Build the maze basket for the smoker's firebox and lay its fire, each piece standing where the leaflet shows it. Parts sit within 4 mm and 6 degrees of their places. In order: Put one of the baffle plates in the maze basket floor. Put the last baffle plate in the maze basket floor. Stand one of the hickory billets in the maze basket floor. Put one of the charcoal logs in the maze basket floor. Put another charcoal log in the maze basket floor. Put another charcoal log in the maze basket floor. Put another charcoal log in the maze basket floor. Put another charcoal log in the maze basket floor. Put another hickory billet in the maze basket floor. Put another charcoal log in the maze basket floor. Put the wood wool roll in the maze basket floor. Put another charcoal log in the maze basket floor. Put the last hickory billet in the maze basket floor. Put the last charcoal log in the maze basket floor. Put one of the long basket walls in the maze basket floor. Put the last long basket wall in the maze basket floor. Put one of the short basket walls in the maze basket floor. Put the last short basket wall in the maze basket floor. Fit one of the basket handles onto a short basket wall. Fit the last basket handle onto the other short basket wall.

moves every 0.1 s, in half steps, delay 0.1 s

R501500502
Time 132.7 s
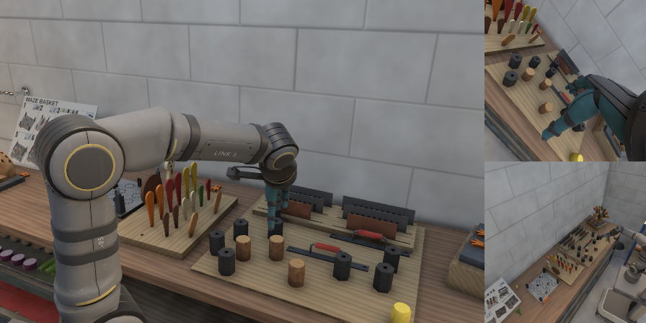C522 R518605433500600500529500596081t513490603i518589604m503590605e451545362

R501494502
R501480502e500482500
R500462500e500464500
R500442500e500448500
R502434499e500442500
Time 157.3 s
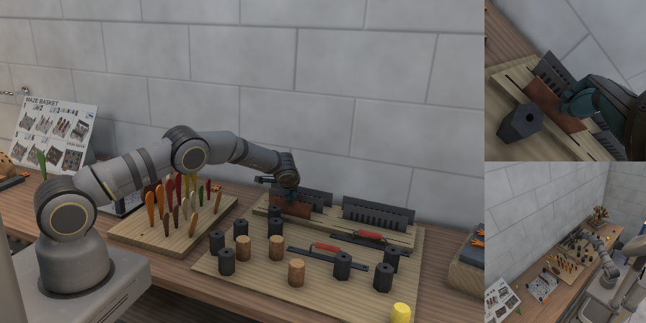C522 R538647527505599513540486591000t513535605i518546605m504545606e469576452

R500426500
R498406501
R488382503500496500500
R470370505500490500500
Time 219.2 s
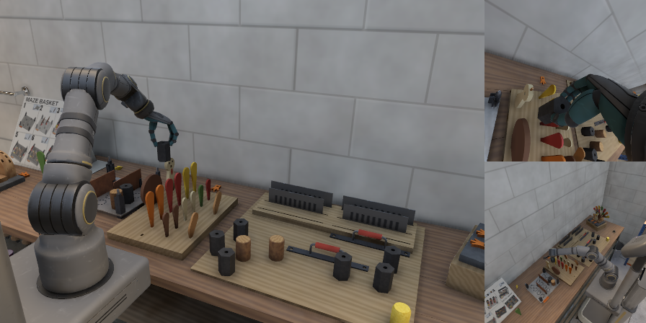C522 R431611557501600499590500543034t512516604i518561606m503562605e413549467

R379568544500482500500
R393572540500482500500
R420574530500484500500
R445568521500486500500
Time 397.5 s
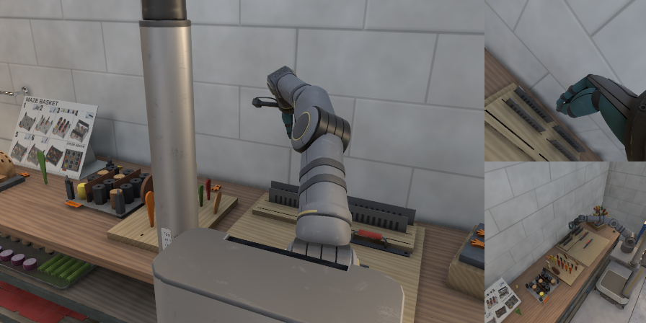C522 R533593531507599508541490591000t512536604i518544605m503544604e530558426

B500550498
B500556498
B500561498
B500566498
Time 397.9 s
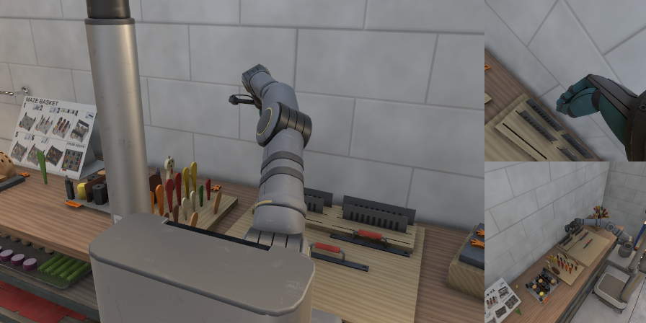C522 R515593539507599508541490591000t512536604i518544605m503544604e511558435

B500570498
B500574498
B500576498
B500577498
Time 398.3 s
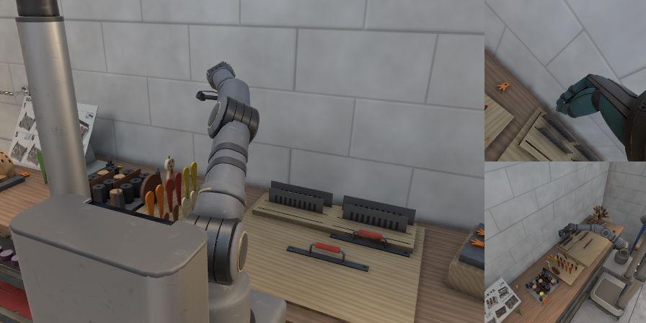C522 R490593551507599507542490590000t512536604i518544605m503544604e485558447

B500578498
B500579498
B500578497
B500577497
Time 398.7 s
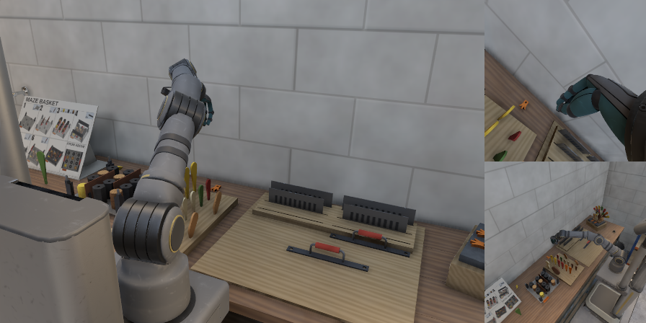C522 R463593564507599507542490590000t512536604i518544605m503544604e457558460

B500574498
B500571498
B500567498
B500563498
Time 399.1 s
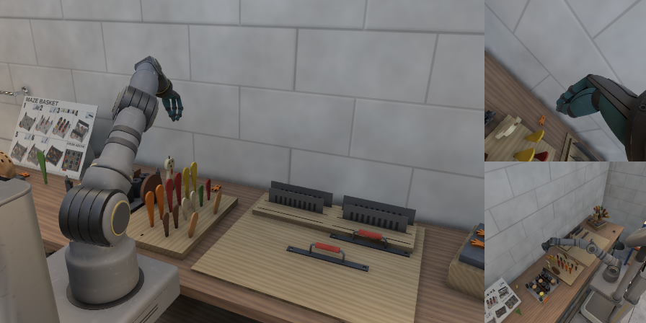C522 R437593576508599507543490590000t512536604i518544605m503544604e431558472

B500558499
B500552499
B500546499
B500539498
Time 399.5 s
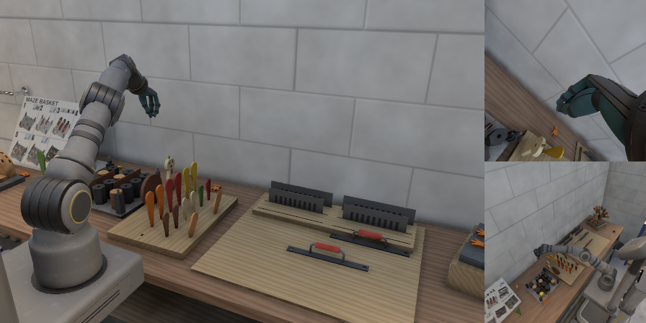C522 R420593585508599507543490590000t512536604i518544605m503544604e416558479

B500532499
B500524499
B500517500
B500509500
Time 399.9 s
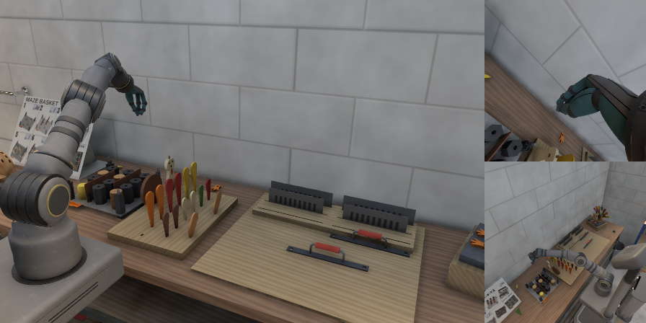C522 R408593591508599507543490590000t512536604i518544605m503544604e404558485

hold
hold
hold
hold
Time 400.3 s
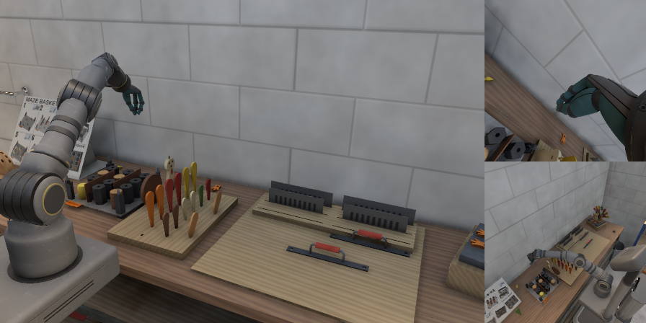C522 R406593592508599507544490589000t512536604i518544605m503544604e402558486

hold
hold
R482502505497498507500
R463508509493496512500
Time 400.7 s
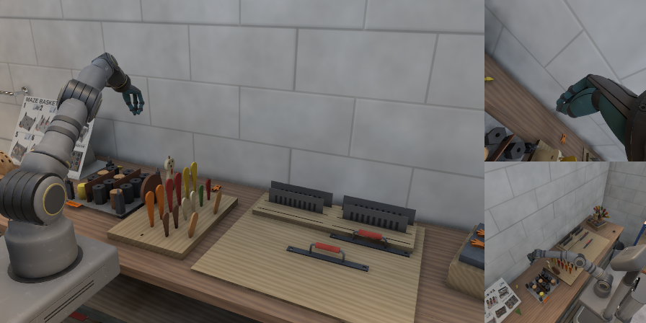C522 R406593592507599507543490590000t512536604i518544605m503544604e402559486

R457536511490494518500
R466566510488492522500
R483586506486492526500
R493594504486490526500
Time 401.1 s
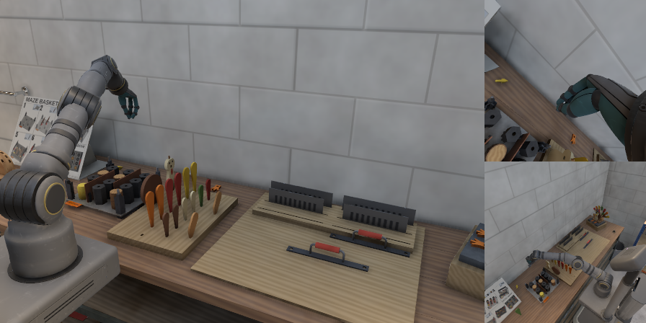C522 R400600593497600501541500591000t512536604i518544605m503544604e401565490

R501586502487492525500
R503572501488492522500
R502548499
R502526499
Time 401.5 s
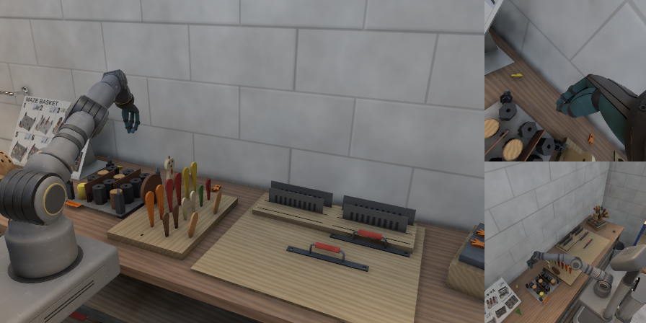C522 R399612593486599495537510593000t512536604i518544605m503544604e403570492

hold
hold
hold
hold
R521504499
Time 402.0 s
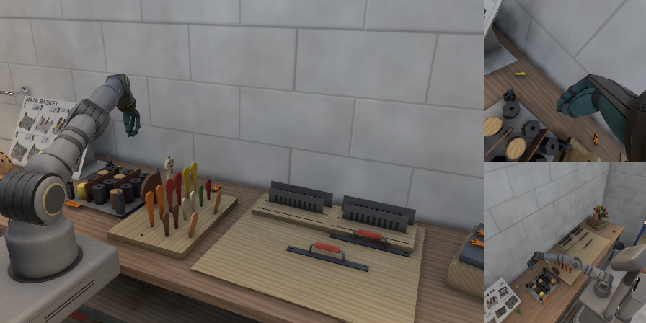C522 R399614593484599494536512593000t512536604i518544605m503544604e403572493

R541510497
R571518495503500498500
R593524493507502496500
R613528492511502491500t501499500i500501500m500503501
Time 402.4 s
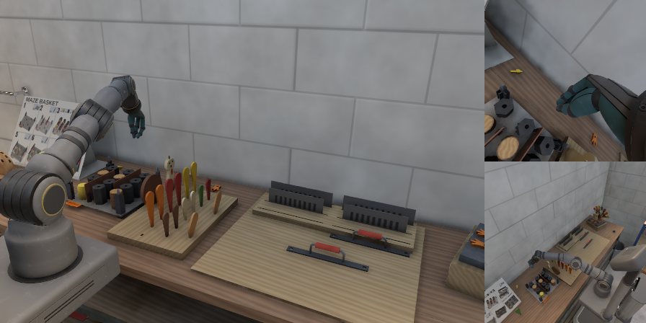C522 R407616593485599495536511593000t512536604i518544605m503544604e407571492

R627534490514504489500t500493500i500506500m500507501
R633536489516504485500t500490501i500510501m500510501
R636538489518504484500t500490500i500509500e566494470
R637538488518504484500t500494500
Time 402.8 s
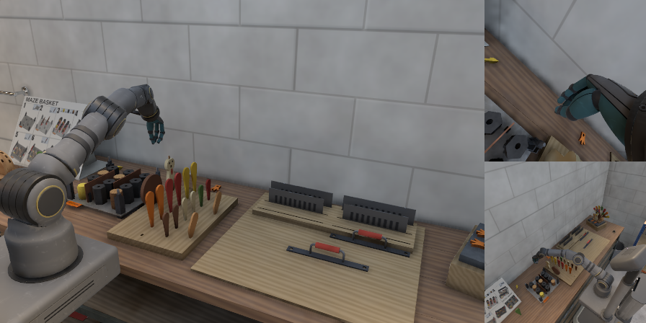C522 R426622592492600502538501592013t512527605i518552605m503552605e417569487

R637538488519502485500i500502500
R637538488519502485500
R636538489518504484500
R627536490518504484500
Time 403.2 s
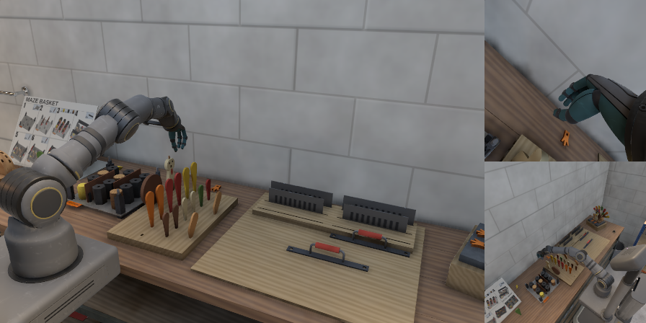C522 R447628591499599512539489592017t513525604i518554605m503554605e426571484

R617532490518504484500
R599528491516504485500
R581522493516502488500
R552514495511502491500
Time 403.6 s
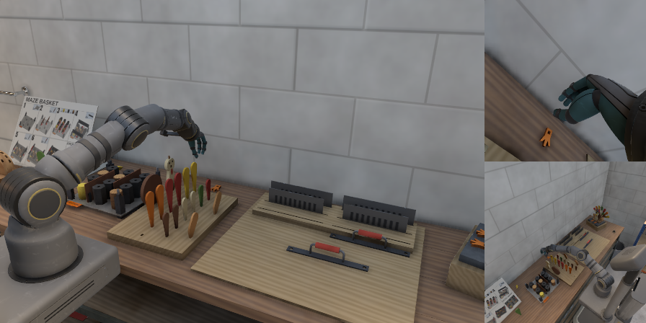C522 R463632590508598520539478589017t513525604i518554605m503554605e430575482

R531508497
R513502499
hold
hold
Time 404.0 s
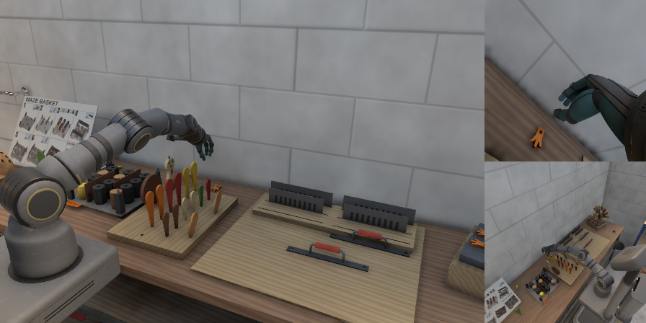C522 R467633590510597523539475589017t513525604i518554605m503554605e431576482

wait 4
R500500500
hold
hold
hold
B500497500
B500490500
B500482500
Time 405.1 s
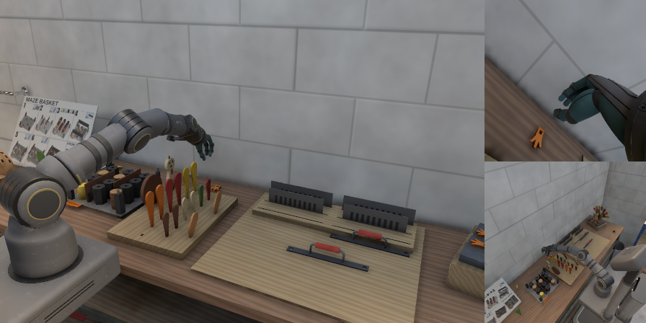C522 R467633590510597523539475589017t513525604i518554605m503554605e431576482

B500474500
B500467500
B500459500
B500453500
